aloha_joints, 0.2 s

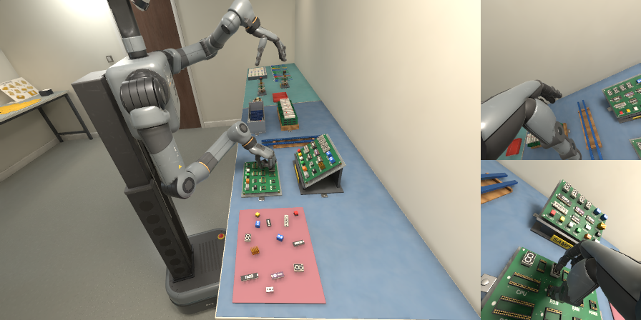R joints 0 13 -48 104 -29 -86 79, 449 -79 900, 2 0 -100, 87 -49 1, 19, tips 17 22 124, 26 70 124, 6 44 75, -13 40 66. L joints 74 60 -45 123 65 -98 71, 550 95 1323, 0 0 -100, -100 0 0, 96, tips 17 13 122, 29 -106 123, 6 -107 125, -18 -107 121. Torso joints 804. Base. Camera 221 -877 1509, 11 82 -56, 97 -22 -12
[1.287, 1.047, -0.791, 2.144, 1.142, -1.708, 1.243, 1.00, 0.017, 0.013, 0.122, 0.029, -0.106, 0.123, 0.006, -0.107, 0.125, -0.018, -0.107, 0.121, -0.007, 0.230, -0.846, 1.820, -0.498, -1.507, 1.379, 0.19, 0.017, 0.022, 0.124, 0.026, 0.070, 0.124, 0.006, 0.044, 0.075, -0.013, 0.040, 0.066, 0.804, 0.000, 0.000, 0.000]

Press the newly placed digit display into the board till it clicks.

[1.288, 1.042, -0.796, 2.129, 1.139, -1.703, 1.235, 1.00, 0.017, 0.013, 0.122, 0.029, -0.106, 0.123, 0.006, -0.107, 0.125, -0.018, -0.107, 0.121, -0.003, 0.227, -0.844, 1.763, -0.485, -1.468, 1.396, 0.20, 0.017, 0.022, 0.124, 0.025, 0.070, 0.125, 0.006, 0.044, 0.075, -0.013, 0.040, 0.066, 0.803, 0.000, 0.000, -0.001]
